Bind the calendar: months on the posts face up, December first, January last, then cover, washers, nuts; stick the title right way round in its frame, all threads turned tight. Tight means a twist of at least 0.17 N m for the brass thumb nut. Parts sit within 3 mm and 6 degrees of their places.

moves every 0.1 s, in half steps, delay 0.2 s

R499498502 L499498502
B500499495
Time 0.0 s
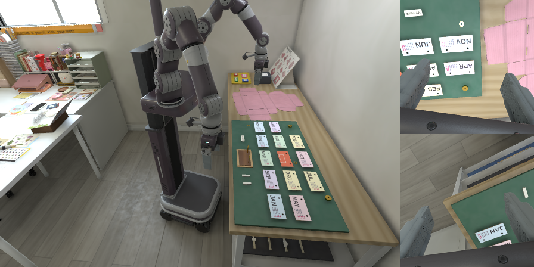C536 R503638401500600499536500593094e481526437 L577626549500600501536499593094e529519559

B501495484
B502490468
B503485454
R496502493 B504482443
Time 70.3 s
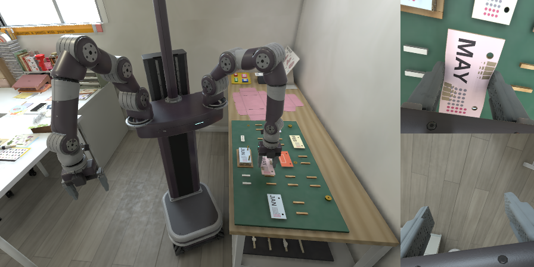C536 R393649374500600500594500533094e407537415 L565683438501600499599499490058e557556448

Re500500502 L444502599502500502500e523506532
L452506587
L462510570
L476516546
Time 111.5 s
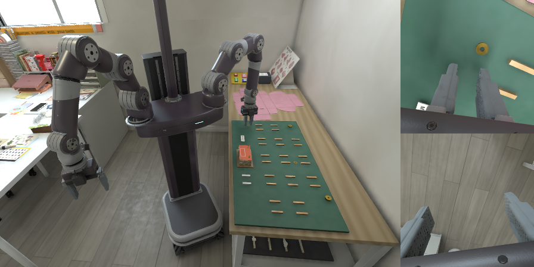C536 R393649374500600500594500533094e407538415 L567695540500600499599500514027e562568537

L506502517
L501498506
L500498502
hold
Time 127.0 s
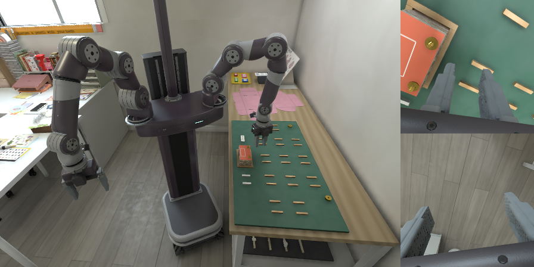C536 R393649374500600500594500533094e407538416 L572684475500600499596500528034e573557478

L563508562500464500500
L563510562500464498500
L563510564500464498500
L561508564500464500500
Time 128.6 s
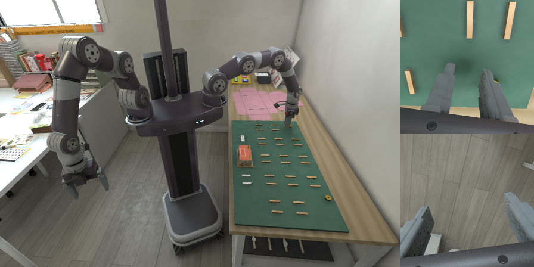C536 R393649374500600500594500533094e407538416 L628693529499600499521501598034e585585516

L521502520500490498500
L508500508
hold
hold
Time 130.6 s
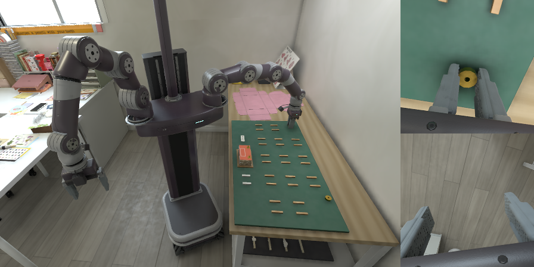C536 R393649374500600500594500533094e407538416 L635702535500600500508500600024e586600518

L493468495500498500500
L469458480500484502500
L442458462500470502500
L427466447500460500500
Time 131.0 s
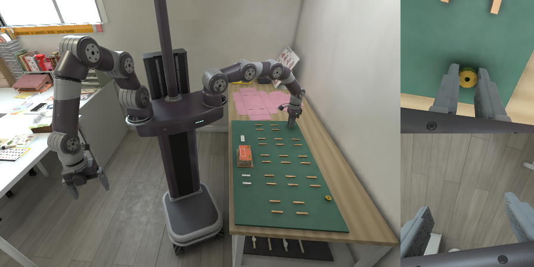C536 R393649374500600499594501533094e407538416 L634698534500600500506500600024e585591517

L417478441498454502500
L415484441498452502500
L415484439498450502500
L415484439498450502500
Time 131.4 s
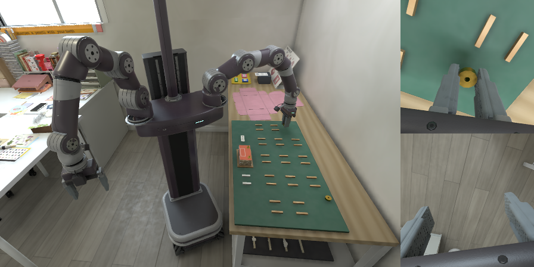C536 R393649374500600500594501533094e407538416 L618692523501600500475500597024e582573512

L412484438500450502500
L413484440500452502500
L413484440498452500500
L415484439498452500500
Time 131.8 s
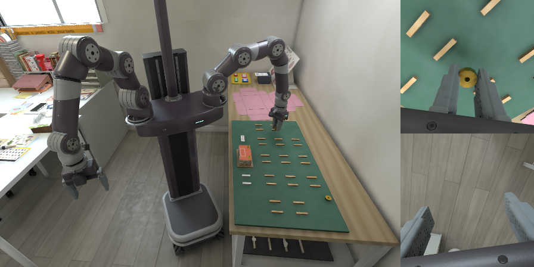C536 R393649374500600499594501533094e407538416 L600688510500600501442500581024e577563504

L415484441500452502500
L415484439500450502500
L417484441500450502500
L417488441498452500500
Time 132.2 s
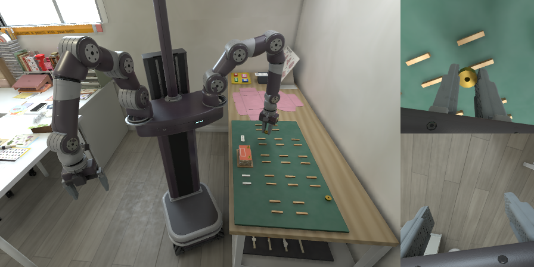C536 R393649374500600500594501533094e407538416 L581685497501600501416500555024e573557495

L417490441498454500500
L427494449498460500500
L439498458498466500500
L459500470498478500500
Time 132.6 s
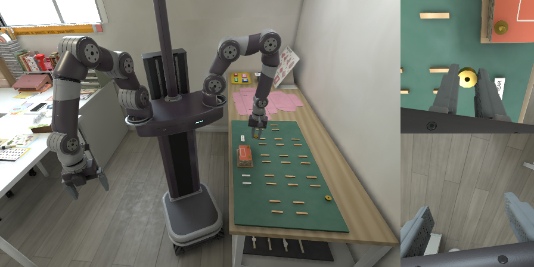C536 R392649374500600500594500533094e407538416 L563682484501600501402500522024e565555482

L473502481498488500500
L488500492
Le542506485
Le542506486
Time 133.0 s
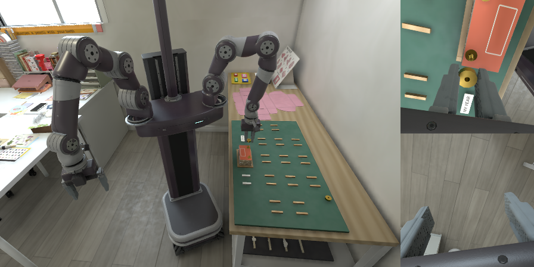C536 R393649374500600500594500533094e407538416 L555682478501600500400501508024e563556476

hold
hold
L499504486
L499510476
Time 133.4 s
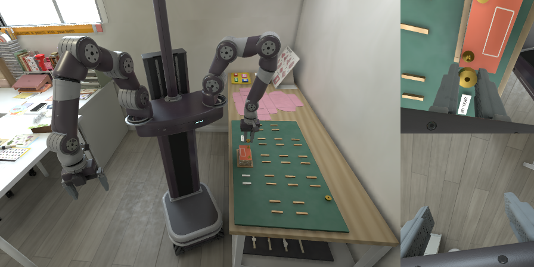C536 R393649374500600500594500533094e407538416 L554682478500600500400500508024e565556476

L500512482
L501510494
L500506502
L500502502500498500500
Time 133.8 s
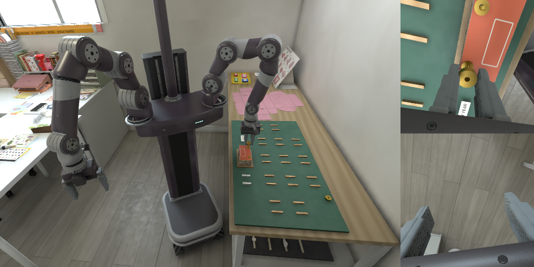C536 R392649374500600500594500533094e407538416 L554684474500600500400500508024e565558471

hold
hold
hold
hold
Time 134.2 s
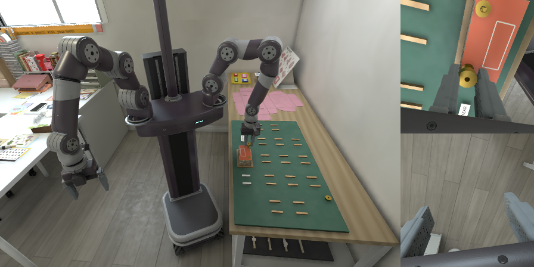C536 R393649374500600500594500533094e407538416 L554685475500600500400500507024e565559471

L501498504
hold
hold
hold
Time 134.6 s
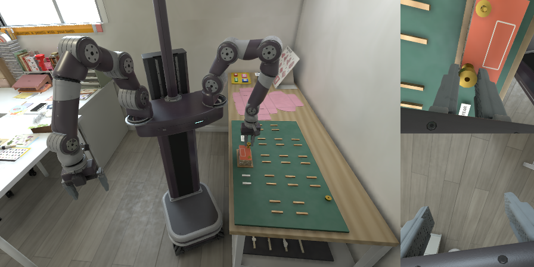C536 R393649374500600500594500533094e407538416 L555685475500600500400500507024e565559472

hold
L498502502
L498506502
L500510502
L500512500
L500514500500508500500
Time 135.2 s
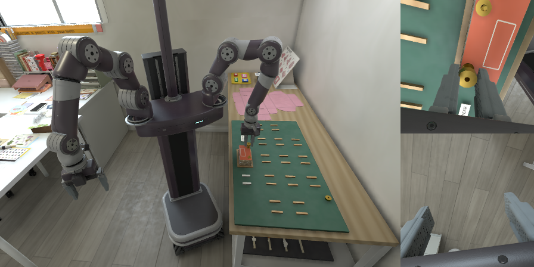C536 R393649374500600500594500533094e407538416 L555686475500600500400500507024e566560472

L500508502500544500500
L500502502500582500500
L500502502500600500500
L500502500500604500500
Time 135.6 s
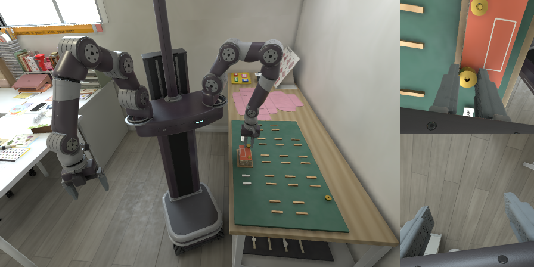C536 R392649374500600500594500533094e407538416 L554688475500600500404500530024e567562471

L500502500500606500500
L500502500500606502500
L500502502502604502500
L500502502500602500500
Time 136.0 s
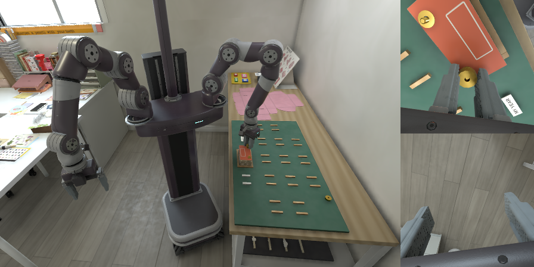C536 R392649374500600500594500533094e407538416 L554688475501600500454501589024e567562471

L498502500500604500500
L500502500502604500500
L500502502502606502500
L500502502502606502500
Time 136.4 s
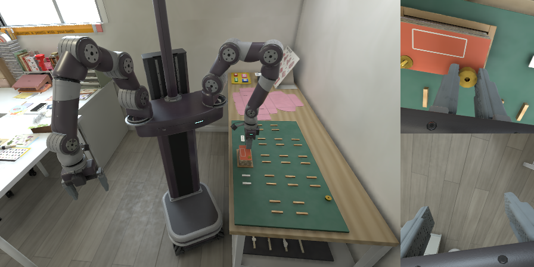C536 R392649374500600500594500533094e407538416 L554688475501600500529500596024e567562471

L500502502502602500500
L500502502500604500500
L500502502500606500500
L498502502500604500500
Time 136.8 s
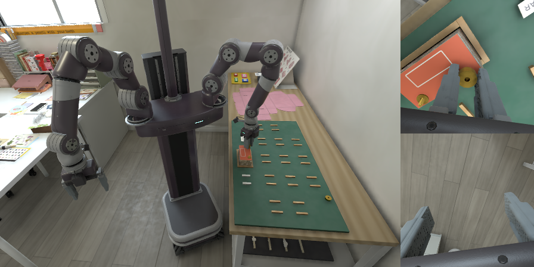C536 R392649374500600500594500533094e407538416 L554688475500600500588500547024e568562471

L500502502500604500500
L500502502500604500500
L500502502502604500500
L500502502502604500500
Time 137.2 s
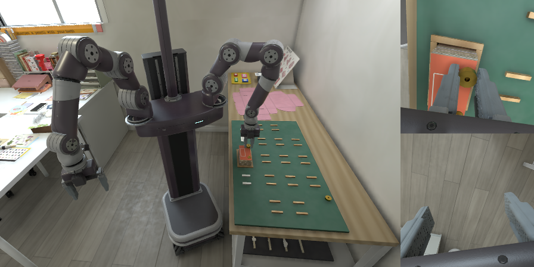C536 R392649374500600500594500533094e407538416 L554688475500600500595500470024e568562471

L500502502500604500500
L500502502500604502500
L500502502502604502500
L500502502500598500500
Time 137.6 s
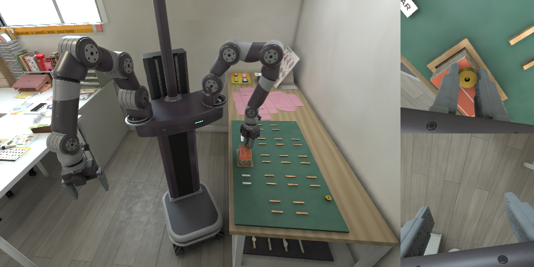C536 R392649374500600500594500533094e407538416 L554688475500600500547500412024e568562471

L500502502500562500500
hold
hold
hold
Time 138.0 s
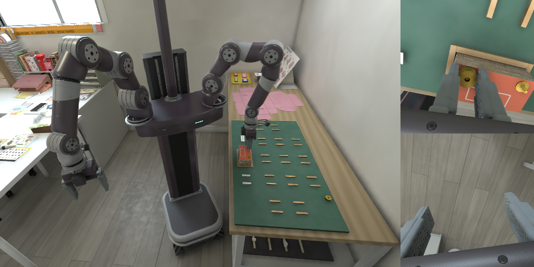C536 R392649374500600500594500533094e407538416 L554688475500600500492500400024e568563471

L500500502
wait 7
L500500502500500500510
hold
hold
hold
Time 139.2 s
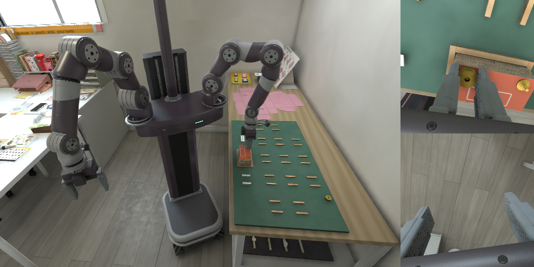C536 R392649374500600500594500533094e407538416 L555688475500600500492500400034e568563471

L498498500500490500500
L498500500500450500500
L498500500500412500500
L500500500500396500500
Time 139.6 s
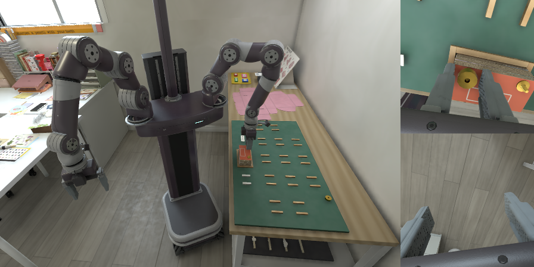C536 R393649374500600500594500533094e407538416 L554689475500600500500500400034e568563471

L500500502500392500500
L498500502500388500500
L498498502500390498500
L498498500500392498500
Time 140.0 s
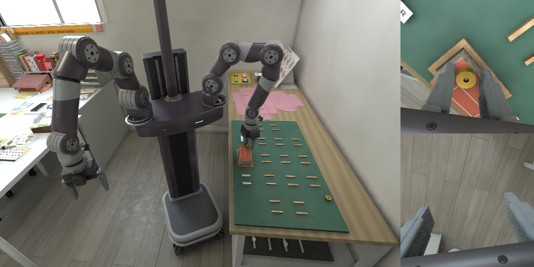C536 R393649374500600500594500533094e407538416 L555689475500600500572500430034e568563471

L498498500500392500500
L500500502500392500500
L500500502500390500500
L500498502500390500500
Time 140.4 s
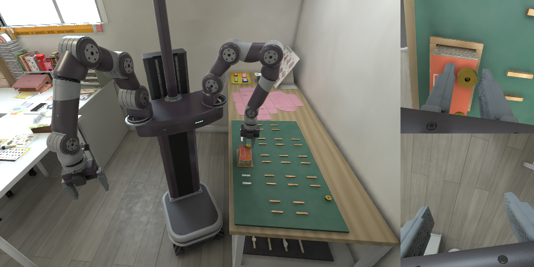C536 R393649374500600500594500533094e407538416 L554689475500600500600500505034e567563471

L500498500500390500500
L498500500498392500500
L498500502498392498500
L500498502500392498500
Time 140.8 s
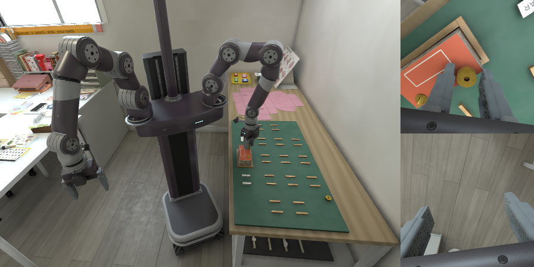C536 R393649374500600500594500533094e407538416 L554689475500600500563500578034e567563471

Re500500502 L500498500500392500500e507500496
L498500500500392500500
L498500502500390500500
L500498502500392498500
